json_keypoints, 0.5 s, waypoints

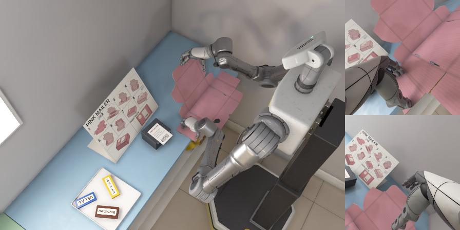R 597 -107 1079, 15 5 -99, 94 31 16, 104, tips 9 -9 133, 24 109 136, 7 112 135, -12 112 131. L 461 67 798, 0 -1 -100, -97 22 -1, 73, tips 11 -5 134, 25 -93 135, 7 -96 135, -11 -98 131. Base. Camera -19 916 2527, 31 -43 -85, -80 -60 1
{"right": {"points": [578.7, -113.2, 1197.4, 538.7, -126.0, 1069.1, 654.7, -88.0, 1088.8], "thumb": [8.9, -9.4, 132.9], "index": [24.2, 109.3, 135.8], "middle": [6.8, 111.7, 134.8], "ring": [-11.6, 112.4, 131.3]}, "left": {"points": [460.8, 68.0, 917.9, 415.8, 77.7, 797.7, 506.8, 56.8, 798.2], "thumb": [11.1, -5.0, 134.0], "index": [24.8, -93.3, 135.4], "middle": [6.7, -95.8, 134.6], "ring": [-11.2, -97.7, 131.3]}, "base": [0.0, 0.0, 0.000]}

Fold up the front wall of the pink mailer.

{"right": {"points": [507.9, -151.2, 1158.0, 483.1, -156.0, 1027.7, 589.4, -128.6, 1055.7], "thumb": [9.9, -4.4, 133.9], "index": [25.2, 107.4, 135.8], "middle": [6.8, 106.7, 135.8], "ring": [-11.7, 107.2, 131.1]}, "left": {"points": [467.9, 45.1, 948.9, 458.3, 48.5, 828.9, 477.1, 41.8, 828.9], "thumb": [17.2, -59.6, 121.0], "index": [22.5, -60.8, 130.3], "middle": [6.6, -72.3, 132.4], "ring": [-11.2, -85.0, 131.3]}, "base": [0.1, -0.2, 0.000]}
